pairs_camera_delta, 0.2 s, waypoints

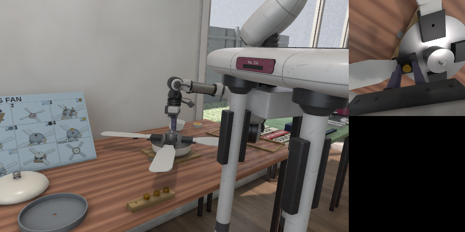R -3 63 1275, -3 97 25, -14 24 -96, 28. Base. Camera 490, 4 -97 -25

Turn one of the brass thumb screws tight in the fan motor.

position x=+1 y=-1 z=+0 rotation rx=+1.2 ry=-30.0 rz=-7.9 | base forward=+0 left=+0 turn_left=+0.0
